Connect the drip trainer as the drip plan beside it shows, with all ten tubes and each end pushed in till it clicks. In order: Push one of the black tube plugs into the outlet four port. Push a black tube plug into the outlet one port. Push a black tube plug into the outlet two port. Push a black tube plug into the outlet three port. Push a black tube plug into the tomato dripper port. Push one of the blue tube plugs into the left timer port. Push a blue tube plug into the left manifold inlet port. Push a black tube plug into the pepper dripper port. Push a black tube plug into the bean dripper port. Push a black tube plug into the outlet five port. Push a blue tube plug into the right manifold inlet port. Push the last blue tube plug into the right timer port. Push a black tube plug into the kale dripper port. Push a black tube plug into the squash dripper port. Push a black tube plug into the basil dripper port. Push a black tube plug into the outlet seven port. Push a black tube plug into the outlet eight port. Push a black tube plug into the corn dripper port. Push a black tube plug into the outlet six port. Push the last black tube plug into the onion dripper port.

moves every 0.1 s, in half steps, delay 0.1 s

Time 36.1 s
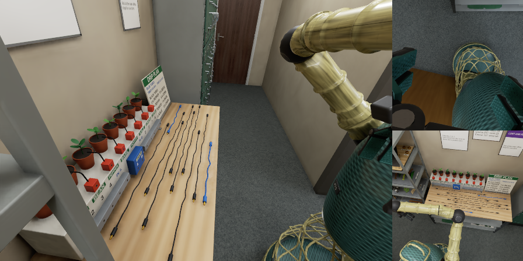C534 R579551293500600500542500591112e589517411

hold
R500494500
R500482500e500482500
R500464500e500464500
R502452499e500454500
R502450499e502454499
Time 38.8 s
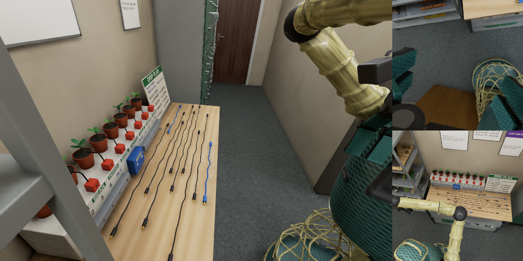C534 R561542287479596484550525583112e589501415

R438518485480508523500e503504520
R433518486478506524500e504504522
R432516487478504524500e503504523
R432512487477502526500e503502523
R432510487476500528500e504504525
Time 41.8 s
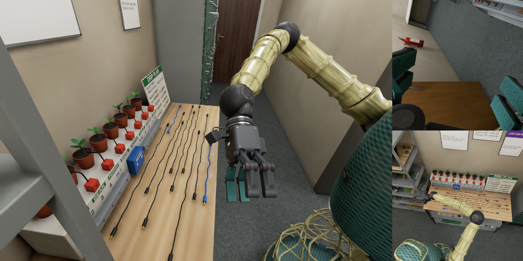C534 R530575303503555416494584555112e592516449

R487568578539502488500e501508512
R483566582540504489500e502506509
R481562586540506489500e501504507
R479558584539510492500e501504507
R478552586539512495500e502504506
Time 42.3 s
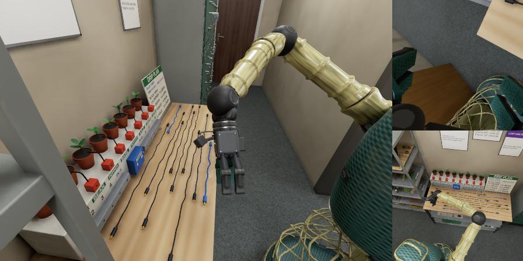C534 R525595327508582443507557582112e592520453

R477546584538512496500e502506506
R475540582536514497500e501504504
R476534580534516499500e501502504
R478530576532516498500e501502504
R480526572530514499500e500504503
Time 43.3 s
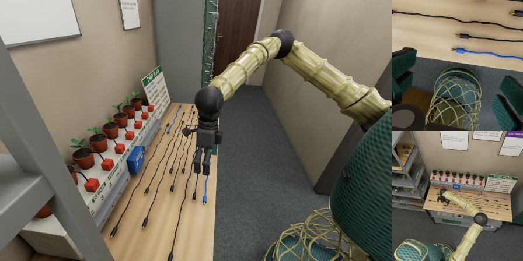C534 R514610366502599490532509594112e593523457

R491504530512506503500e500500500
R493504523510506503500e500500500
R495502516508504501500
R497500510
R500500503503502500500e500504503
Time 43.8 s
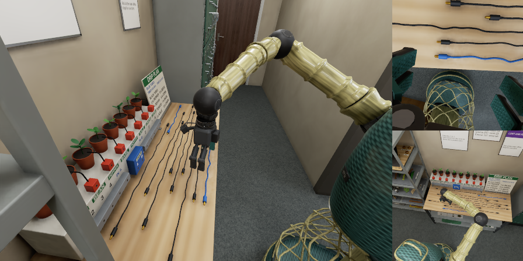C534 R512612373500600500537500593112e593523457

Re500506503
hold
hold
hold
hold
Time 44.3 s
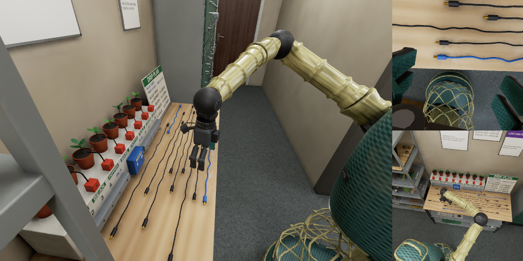C534 R512612373500600500538500592112e593524457

B503500503
B513500511
B526501524
R493506498 B539501535
B548502542
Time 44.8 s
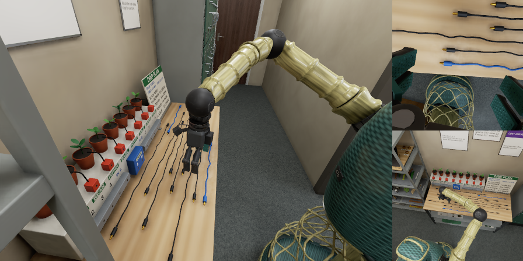C534 R504611367500600500533500594112e583524456

B553502548
R500498497 B553502547
B549502543
B540501536
R503498500 B528501524
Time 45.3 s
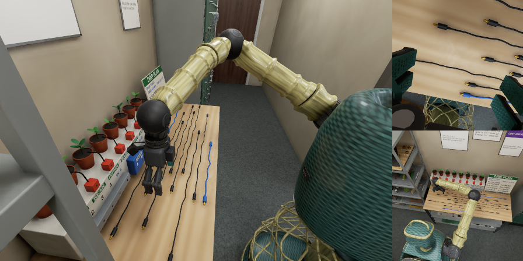C534 R473612344500600501516499599112e532523445

B513500512
R504496502498500501500
hold
hold
hold
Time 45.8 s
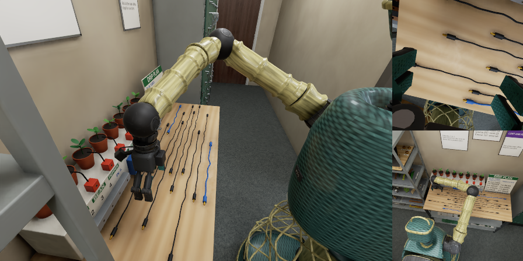C534 R470612342500600500514500599112e527524443

hold
hold
R495506496503490500496 B500500500
R488516494507478499488
R481526489510466500500
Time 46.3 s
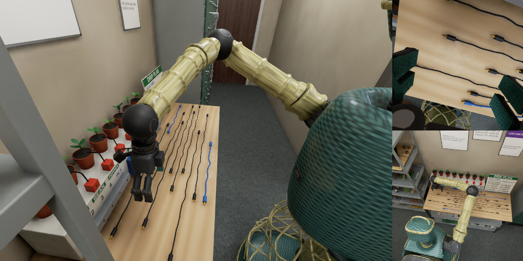C534 R469613341500600501509499600105e527524443

R478530484511456501491e477524464
R475534484514448502500e475530461
R471538482515444503490e477526457
R471538482515442506500e481520459
R472538481515442509489e485518464
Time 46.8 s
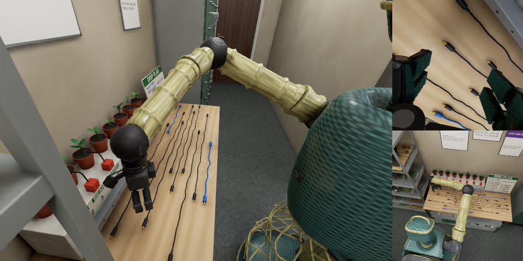C534 R462622337496599513464487592082e521530433

R471538482513444510500e487516467
R470538481511444511490e489514473
R470538481510442513500e490516480
R471538482510442513491e491518489
R471536482508442514500e492516493
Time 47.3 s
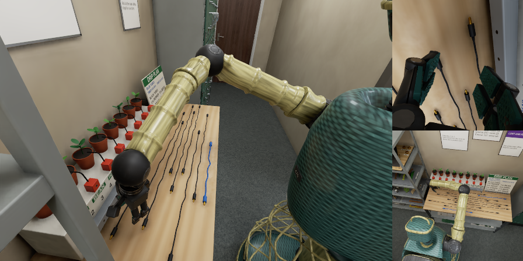C534 R453633332476596517421471554054e516536424

R470536481505444516492e494514499
R471534482504448515500e495516504
R473528485503456513500e496516508
R471516492500472510500e496514508
R472506499498488504500e496512505
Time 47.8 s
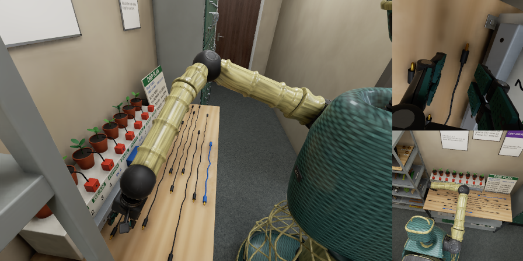C534 R446641328461592508410460517046e515540424

R481502502498496501500e498508504
hold
hold
hold
hold
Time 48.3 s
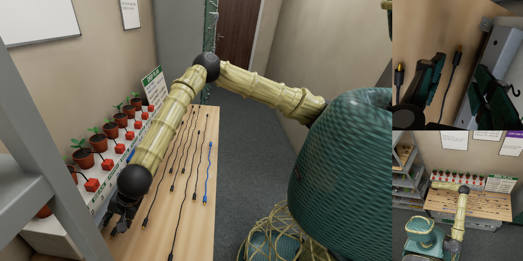C534 R443642328460591506410459514046e514542424

R500486500
R500470500
R502456499
R502452499e509480508
R499460498
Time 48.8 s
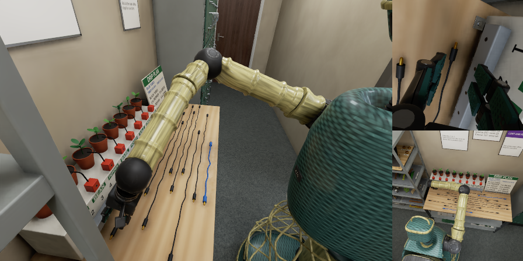C534 R443633328460591506410459514046e516537425

R500474500
hold
R500496500
R500500500500500500475
hold
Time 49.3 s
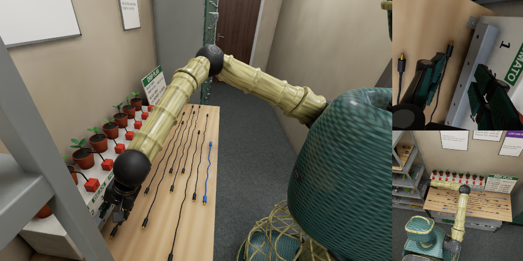C534 R443630328460591506410459514046e517536426

hold
hold
hold
R499500498498498491500
R497500500498498481500
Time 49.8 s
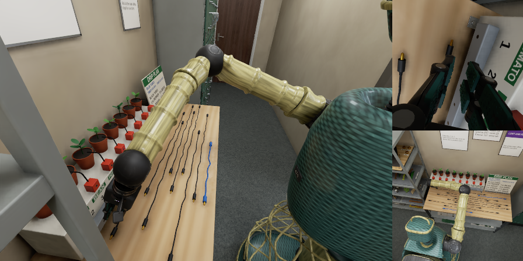C534 R443630328462592506409462514021e517536426

R496500501497500477500
R496504498497500477500e488534501
R498506497497498477500
R497512500497498480500
R494524499499500488500
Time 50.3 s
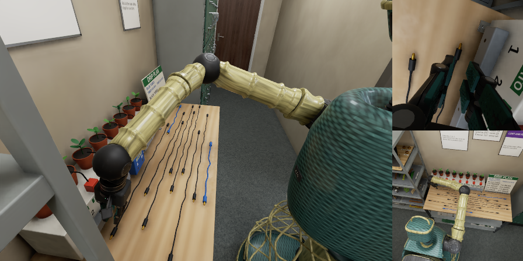C534 R442631328481598503403481513021e514543426

R494538499499500496500
R493544501e490532497
R491544502
R494546502
R493544501
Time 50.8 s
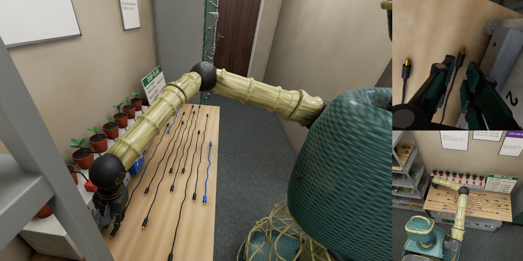C534 R440642328484599502402484513021e512551424

R492540503
R493536508e494522499
R494526512e496522508
R494518515
R496516511
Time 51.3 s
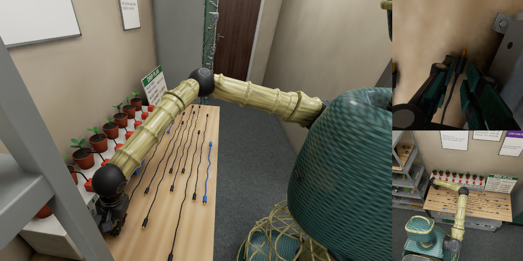C534 R438652331484599502402484513021e510557424

R497520502
R497514500
hold
hold
R500498500500500500479
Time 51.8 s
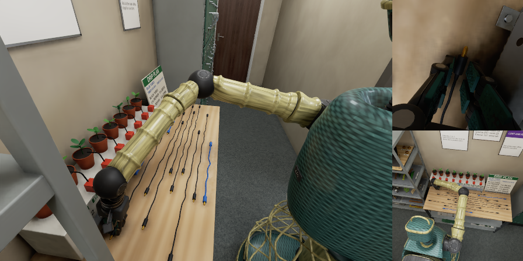C534 R437654331484599502402484513021e510558424

hold
hold
hold
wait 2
R507482489
R518462481
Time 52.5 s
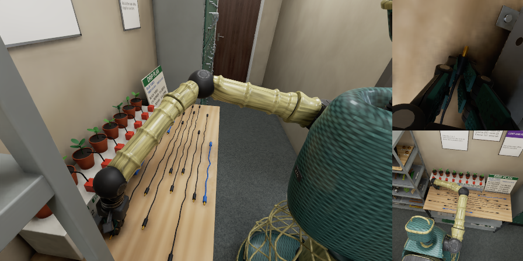C534 R437654331484599502402484513013e510557424

R541440481e509460505
R560432489502506499500e516448518
R560436509499524496500e518446524
R550450525498544494500e517456525
R531472534498558491500e513472523
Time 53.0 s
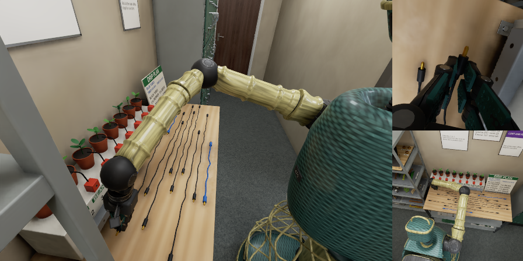C534 R449639329485599504405485525013e514544428

R518488539498564491500e509482518
R511496540497564492500e509486521
R509494541496564495500e511484524
R510494543496564495500e511486527
R512494541496564495500e512488529
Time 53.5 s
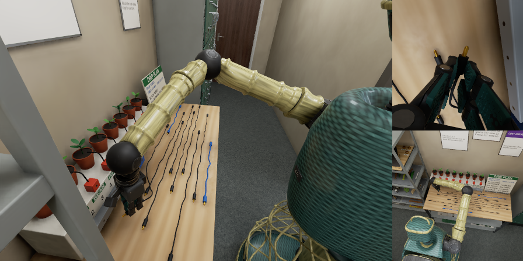C534 R454635339493600506430491571013e517540433

R511494540495564496500e515484532
R511494540495564496500e516484533
R511494540493564498500e515486536
R504498538493562498500e515490536
R486514534494552499500e506502521
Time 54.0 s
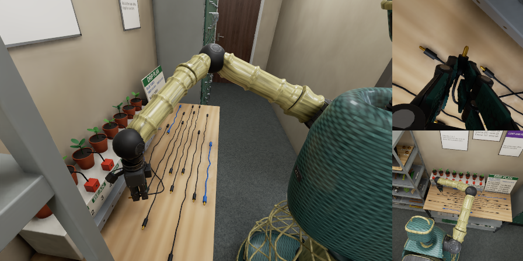C534 R457634350499600503484497599013e521536442

R466530529497538500500e496518508
R459532516497520500500
R466524509500506500500
R484514502
hold
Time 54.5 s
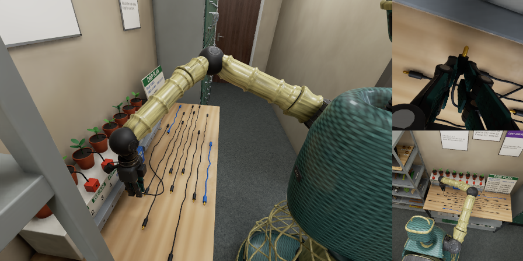C534 R450640356501600500513500599013e520540444

R500498500
hold
hold
hold
R492502496
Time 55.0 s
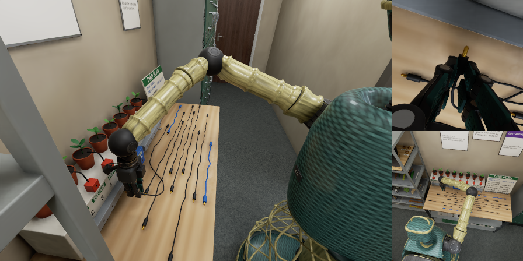C534 R449641356500600501513499599013e520540444

R485504494
R482504494
R485502497
R486500498
R486502501498500501500e496510498
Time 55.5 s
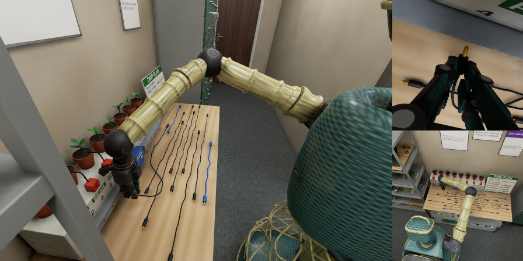C534 R445641356500600501513499599013e518542441

R481502502e494514499
R480500503e495512496
R477498503e494506489
R474498502e495506491
R477500503e496506495
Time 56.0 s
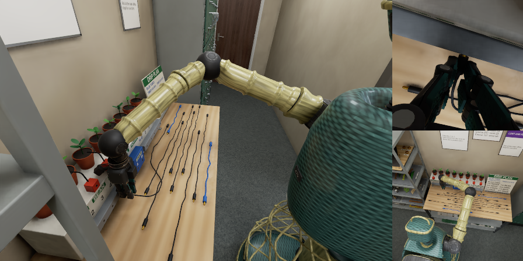C534 R441641356501600500513500599013e517545440

R487500503
R496500501
R504498499
R506498501
hold
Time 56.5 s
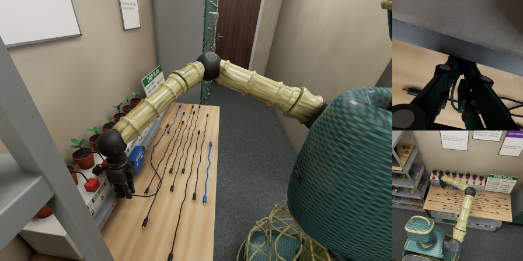C534 R441642356500600500513500599013e517544440

R504498499
hold
R504498499502500499515
hold
hold
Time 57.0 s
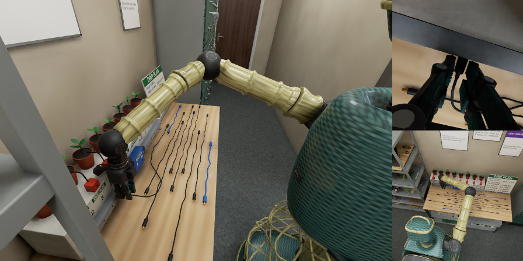C534 R441641356500600501513500599028e517544440

hold
R500496500
R509480498500498500500
R518464494500494500505e510484513
R524464489500476500500
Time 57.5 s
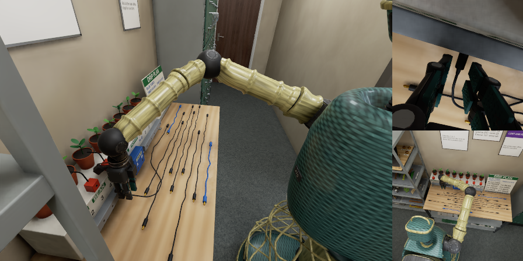C534 R443637355500600500511500599033e519541441

R526478482500456500506
R524492476500446500500
R525500473500442500506e496512501
R523502474500440500500e494518502
R522504476500440500505e494516499
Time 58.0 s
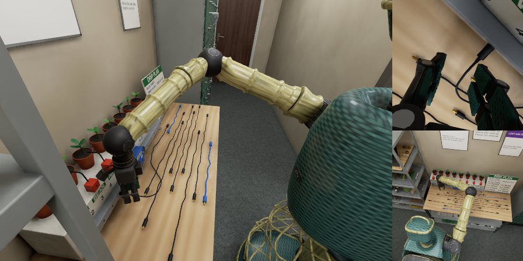C534 R450635349499600500462499593045e519542442

R522506476499440498500e495514496
R520504474500440500506e494514495
R522504476500440500500e494514495
R523504474500440500505e494514495
R523504474500440500500e494516495
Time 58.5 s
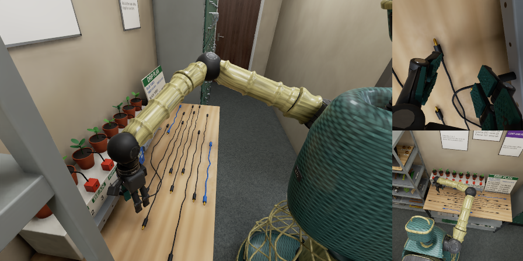C534 R455636343500600500418500557062e517546441

R522504476500440500504e495512494
R518508478500446500500e495514494
R516514482500456500500e492518493
R511526489500472500500e492518493
R505530494500488500500e495518496
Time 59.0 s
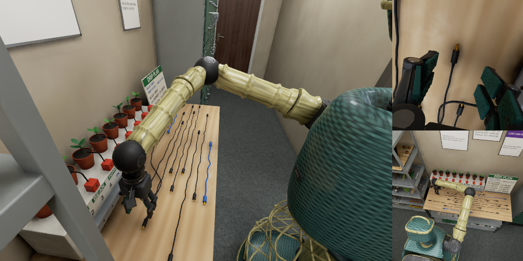C534 R460640337500600500401500516066e515550439

R502520499
hold
hold
hold
R501514504500498500460
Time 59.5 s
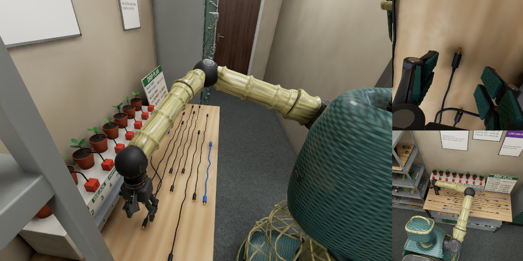C534 R460642337500600500401500515066e515551439

R505530509500498500460
R507538512500498500460
R506538511500498500471e497522510
R505532506
R501526502
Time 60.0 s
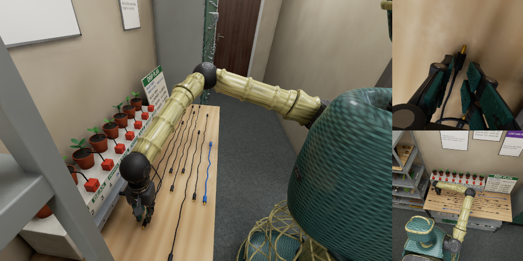C534 R461651340500600500401500513023e515555441

R500520500
R502518499
hold
R500502500
R500498500500500500477
